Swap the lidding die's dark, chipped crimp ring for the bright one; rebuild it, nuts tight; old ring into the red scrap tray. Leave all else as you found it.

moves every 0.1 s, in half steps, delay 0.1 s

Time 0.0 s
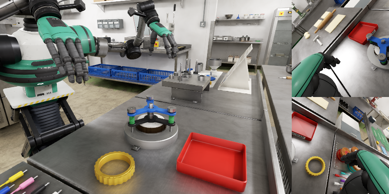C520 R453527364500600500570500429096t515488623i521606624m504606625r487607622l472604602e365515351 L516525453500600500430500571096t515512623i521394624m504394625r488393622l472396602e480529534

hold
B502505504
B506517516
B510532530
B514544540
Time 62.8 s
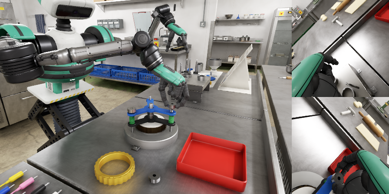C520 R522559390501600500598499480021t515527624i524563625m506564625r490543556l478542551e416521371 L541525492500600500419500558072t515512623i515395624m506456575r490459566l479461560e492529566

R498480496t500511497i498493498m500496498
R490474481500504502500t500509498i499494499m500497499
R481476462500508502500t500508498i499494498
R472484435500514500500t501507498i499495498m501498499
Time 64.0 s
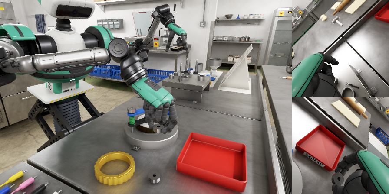C520 R509565358500600500590500457023t514526624i524564626m507565625r490542558l478541553e401523362 L541525492500600500419500558072t515512623i515395624m506456575r490459566l479461560e492529566

R500590498r500499501
R500572500
R500548500l501499501
R500530500
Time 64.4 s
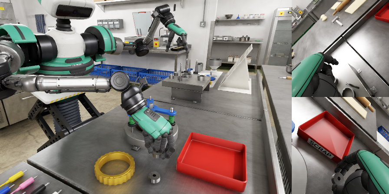C520 R509584357500600500591500458023t514526624i524564626m507565625r490541560l478541554e401531363 L541525492500600500419500558072t515512623i515395624m506456575r490459566l479461560e492529566

R500522502
R500512502
hold
hold
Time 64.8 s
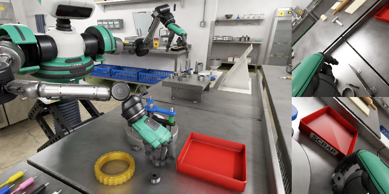C520 R509589357500600500591500458023t514526624i524564626m507565625r490541560l479540554e401533363 L541525492500600500419500558072t515512623i515395624m506456575r490459566l479461560e492529566

Rt502505499
hold
hold
hold
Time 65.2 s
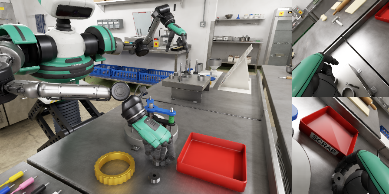C520 R509589357500600500591500458023t515526624i524564626m507565625r490541560l479540554e401533363 L541525492500600500419500558072t515512623i515395624m506456575r490459566l479461560e492529566

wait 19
Rt501504499i499498499
Rt500501500i500499500m500499500
R500502500t500499500i500501500m500501500
Rt500498500i500501500m500502500
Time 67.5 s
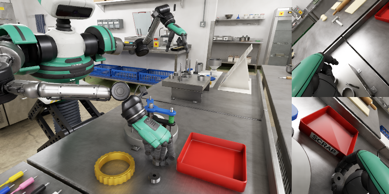C520 R509589357500600500591500458024t515526624i524564625m507565625r490541560l479540554e401533363 L541525492500600500419500558072t515512623i515395624m506456575r490459566l479461560e492529566

Rt500498500i500502500m500503500
Rt500498500i500503500m500503500
Rt500494500i500508500m500507500r500500501l500500501
Rt500493500i500510500m500508500r500499503l500500502
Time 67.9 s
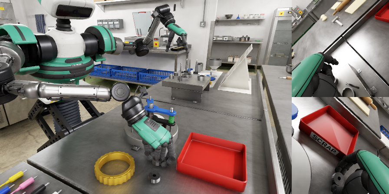C520 R509590357500600500591500458029t515523624i524566626m507568625r490541560l479540554e401533363 L541525492500600500419500558072t515512623i515395624m506456575r490459566l479461560e492529566

Rt500495500r500499504l500500503
Rt500498500i499504500r500500504
Rr500500502l500500502
Rr500500502
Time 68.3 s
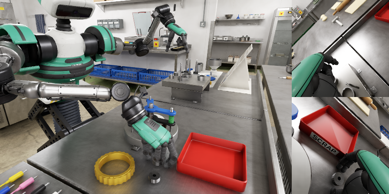C520 R509590357500600500591500458043t515517624i524576626m507575625r490540563l478540557e401533363 L541525492500600500419500558072t515512623i515395624m506456575r490459566l479461560e492529566

Rl500500501
hold
Rl501500501
hold
R500494500
R500480500l500499501
R498460500
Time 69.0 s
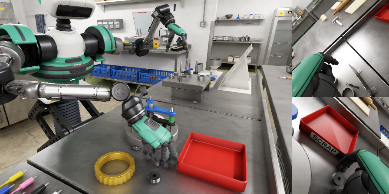C520 R509589357500600500591500458044t515517624i523576626m507576625r490540566l479540559e401533363 L541525492500600500419500558072t515512623i515395624m506456575r490459566l479461560e492529566

R498430500
R498408502
R498398502
R495402509500502500500
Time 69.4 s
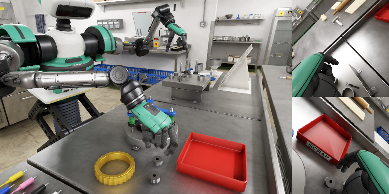C520 R509576357500600500591500458044t515517624i523576626m507576625r490540566l479539560e401528362 L541525492500600500419500558072t515512623i515395624m506456575r490459566l479461560e492529566

R486414520500506500500
R476432535500512502500
R468454546500524502500
R463474557500532500500
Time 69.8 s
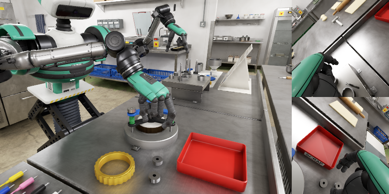C520 R506558361500600500588500453044t515517624i523576626m507576625r490540566l479539560e400521361 L541525492500600500419500558072t515512623i515395624m506456575r490459566l479461560e492529566

R456488568500536500500
R451498575500538502500
R449500577500538502500
R453500573500536502500
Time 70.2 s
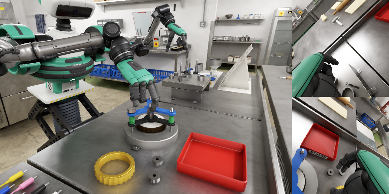C520 R497554375501600500574499433044t515517624i523576626m507576625r490540566l479539560e398518361 L541525492500600500419500558072t515512623i515395624m506456575r490459566l479461560e492529566

R463502559500528502500
R475502542500520502500
R486502520
hold
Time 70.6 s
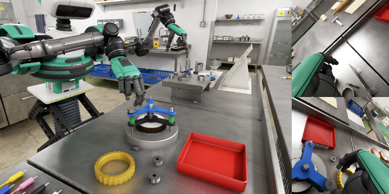C520 R489554387501600499558499419044t515517624i523576626m507576625r490540566l479539560e402517362 L541525492500600500419500558072t515512623i515395624m506456575r490459566l479461560e492529566

hold
hold
R500500502
hold
hold
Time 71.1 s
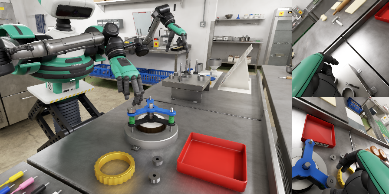C520 R488554388500600500557499418044t515517624i523576626m507576625r490540566l479539560e402517362 L541525492500600500419500558072t515512623i515395624m506456575r490459566l479461560e492529566

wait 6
R498508500t500504500i500495500m500496500
R498516502t500505500i500494500m500495500
R498526502t500505500i500494500m500495500
R500532502t500504500i500494500m500495500
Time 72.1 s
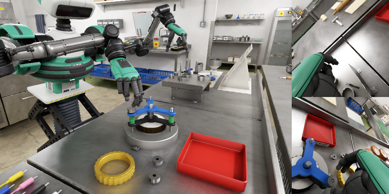C520 R488556388500600500557500418038t515520624i523573626m507573625r490540566l479539560e402518362 L541525492500600500419500558072t515512623i515395624m506456575r490459566l479461560e492529566

R500530502t500504500i500494500m500495500
R500522502t500504500i500494500m500495500
R498510500t500504500i500494500m500495500
Rt500504500i500499500m499500500
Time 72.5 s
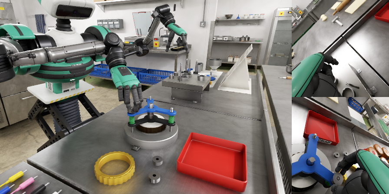C520 R488562389500600500557500418027t515525624i524566626m507567625r490540566l479539560e402520362 L541525492500600500419500558072t515512623i515395624m506456575r490459566l479461560e492529566

Rt500501499i500497499m500499499
Rt501512497i499491497m499493497r500500499l500500498
Rt502523492i498485495m499487495r500500497l501500497
R500500500t502528490i497483494m499486494
Rr500500497l501501497
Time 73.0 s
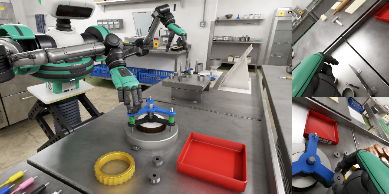C520 R488562389500600500557500418021t515528624i524564626m506564625r490540565l479539558e402521362 L541525492500600500419500558072t515512623i515395624m506456575r490459566l479461560e492529566

R498500500500498500500t503528490m500487495r500500497
R500498500502482500500i497483494r500500497l501500498
R500498498502464502500t503529489m500486494r500500497l500500498
R500500498500454500500t503530488l500500498
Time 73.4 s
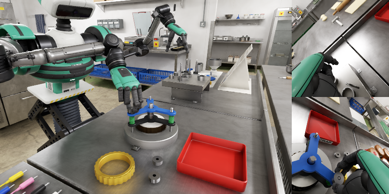C520 R488563389500600500562500421020t515528624i524563625m505564625r490540561l479540555e401521362 L541525492500600500419500558072t515512623i515395624m506456575r490459566l479461560e492529566

R500500500500452500500i497483494r500501497l500500498
R500498502500452500500
R500498502500452500500t496530488i497482493m501489495l500501498
R500498502502452498500t493529488r499501499
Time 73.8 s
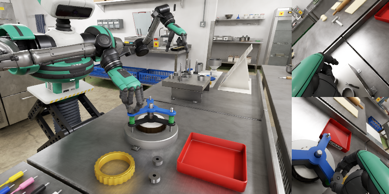C520 R488563388499600500584501446019t522529624i523563625m505562624r490541558l479540553e393521359 L541525492500600500419500558072t515512623i515395624m506456575r490459566l479461560e492529566

R500498500502452498500
R500498500500452498500
R500498500500452500500t489528489i499482494r500501499l500501499
R500498500500452500500
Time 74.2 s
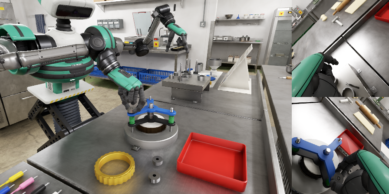C520 R488563389500600500597500478018t523530623i522563625m505562624r490541557l478541551e387522357 L541525492500600500419500558072t515512623i515395624m506456575r490459566l479461560e492529566

R500498500502454500500t488528488r500501499
R500498498502470500500i498484494r500501499
Ri498487495m500486494
hold
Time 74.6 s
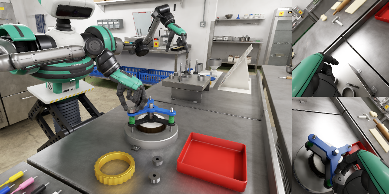C520 R488563390500600501600500507019t513528624i524560625m506564625r490542556l478542551e385523357 L541525492500600500419500558072t515512623i515395624m506456575r490459566l479461560e492529566

Rt500530488
hold
hold
Rt502530489
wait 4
Rt503531488
hold
hold
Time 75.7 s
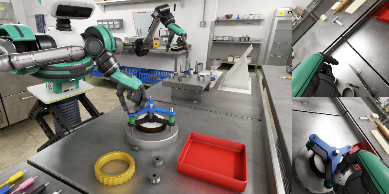C520 R488563390500600501600500509019t513528624i524559625m507564625r490543556l478542550e385523357 L541525492500600500419500558072t515512623i515395624m506456575r490459566l479461560e492529566

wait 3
Rt504531488
hold
Rt502516495i499494498m499492497
Rt499500500i500499500m500500501
R499496494t499499500i500501500m500501500
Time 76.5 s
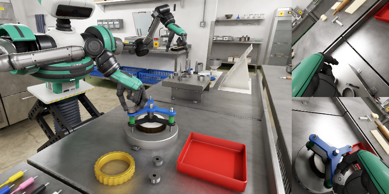C520 R488563390500600501600500509019t514528624i524560625m507564625r490543556l478542550e385523357 L541525492500600500419500558072t515512623i515395624m506456575r490459566l479461560e492529566

R499496494t499499500i500501500m500502500
Rt499499499i499502499m500502499
R499498496t499498500i499502500m500502500
R498498484498506500500t500493500i500510500m500507500r500499504l500499503
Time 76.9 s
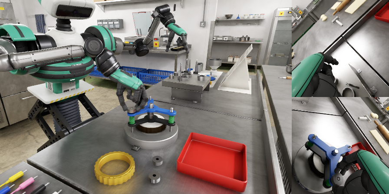C520 R488562389500600501600500508025t514525624i525563625m507567625r490543556l478542550e385523357 L541525492500600500419500558072t515512623i515395624m506456575r490459566l479461560e492529566

R499500462498516500500t501495500i499512500m499506500r500499503
R486502455500522500500t501498500i499510499r500498506l501498506
R464502474500524500500t501500500i499503500r500499504l501499503
R463500509500524500500i500499500
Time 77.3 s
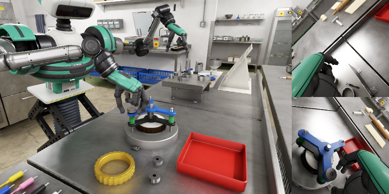C520 R487562383500600501600500499039t514520624i524575625m507573625r490541560l478540554e382523357 L541525492500600500419500558072t515512623i515395624m506456575r490459566l479461560e492529566

R482498547500524500500i500497500r500500502l500500502
R503498568500524500500r500500502
R515500585500520502500t501501500r500500502
R536500560500520502500i501488499r500500502l500500502
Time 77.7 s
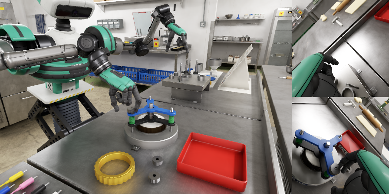C520 R484562388501600501598499480044t514520624i522583626m506574625r490541563l478539557e382522357 L541525491500600500419500558072t515512623i515395624m506456575r490459566l479461560e492529566

R564500512500520502500i501493500m501491499
R562498466500522500500i500499500r500500502
R524502449500524500500m500499500l501500501
R489500445500518500500i500502500
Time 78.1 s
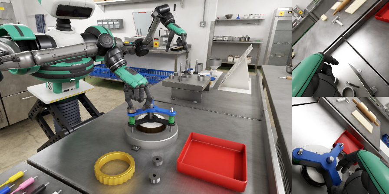C520 R494562392500600500594500465036t515521624i524571625m506573625r490541566l478539559e395522360 L541525492500600500419500558072t515512623i515395624m506456575r490459566l479461560e492529566

R477500443t495502500
R458502453498502500500t490503500
R427502479t483509500
R434502521t488512499e448492488
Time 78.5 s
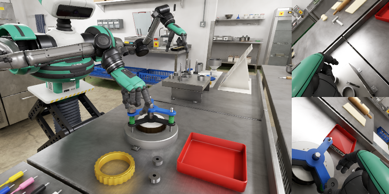C520 R490562383500600500590501457046t522512625i524573625m506573625r490541566l479539560e390522358 L541525493500600500419500558072t515512623i515395624m506456575r490459566l479461560e492529567

R477498553t497503500
R517496566t501500500
R532498577t503498500
R545500551i501488499
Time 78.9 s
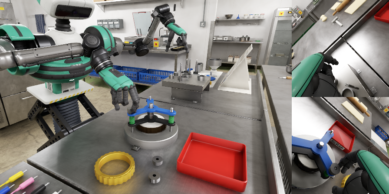C520 R483562389500600500590500456041t513522624i523583626m506574625r490541566l479539560e387521357 L541525491500600500419500558072t515512623i515395624m506456575r490459566l479461560e492529566

R563500502m501491499
R555498459i500499500m501495499
R515500448m500499499
R485500449m500501500
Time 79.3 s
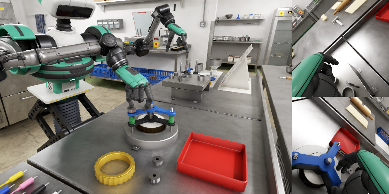C520 R495562392499600500590501457036t515521624i524572625m506573625r490541566l479539560e397521360 L541525492500600500419500558072t515512623i515395624m506456575r490459566l479461560e492529566

R475500445t495502500i500501500
R458502455t490504500
R429502479t486510500
R434502521t490511498
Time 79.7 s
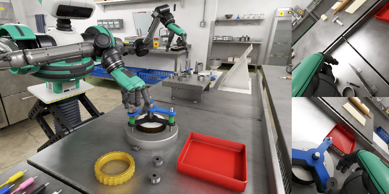C520 R490562383499600500590501457045t521513625i524573625m506573625r490541566l479539560e389522358 L541525493500600500419500558072t515512623i515395624m506456575r490459566l479461560e492529566

R476498551500500500500t497503499
R517498566t500499500
R534498578t502498501
R545500553i501488500m500499500
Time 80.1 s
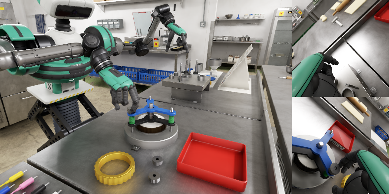C520 R483562389500600500590500455041t513522624i522583626m506574625r490541566l479539560e387522357 L541525491500600500419500558072t515512623i515395624m506456575r490459566l479461560e492529566

R563500502i500494500m501491498
R553498457t501500500i500499500m500495499
R517500447m500499500
R487500447
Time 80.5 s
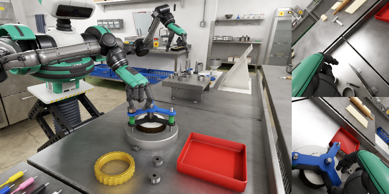C520 R494562392499600500590501457037t515521625i524572625m506573625r490541566l479539560e397522360 L541525492500600500419500558072t515512623i515395624m506456575r490459566l479461560e492529566

R477500445t495502499i500501500
R458500457
R427500483t486510499
R435502525t492510499
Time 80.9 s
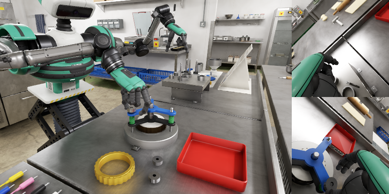C520 R490562383500600500590500456044t519514625i524573625m506573625r490541566l479539560e389522358 L541525493500600500419500558072t515512623i515395624m506456575r490459566l479461560e492529566

R477500553t499502500
R517498566t502499500e545492508
R534498576
R545500551i501488499
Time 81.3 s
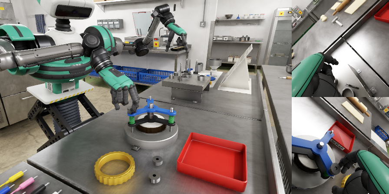C520 R483562389500600500590500455042t514522624i522583626m506574626r490541566l479539560e387522357 L541525491500600500419500558072t515512623i515395624m506456575r490459566l479461560e492529566

R563500502i500494499m501491498
R553498459i500499500m501495499
R515500448m500499500
R487500447
